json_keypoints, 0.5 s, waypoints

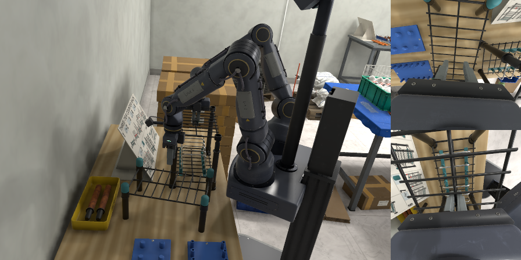R 414 -14 253, 0 0 -100, -86 -51 1, 6. L 347 296 244, 0 0 -100, 35 -94 0, 36. Base. Camera -199 1197 910, 40 -80 -45, -87 -48 8
{"right": {"points": [414.6, -14.1, 373.2, 425.2, -7.9, 253.1, 403.0, -21.0, 253.3]}, "left": {"points": [346.7, 296.0, 363.9, 356.3, 269.7, 243.8, 336.9, 322.5, 243.9]}, "base": [0.0, 0.0, 0.000]}

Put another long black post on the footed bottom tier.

{"right": {"points": [411.2, -11.5, 368.9, 419.3, -6.8, 248.8, 402.1, -17.0, 248.9]}, "left": {"points": [346.6, 296.0, 363.9, 356.3, 269.8, 243.8, 336.8, 322.6, 243.9]}}
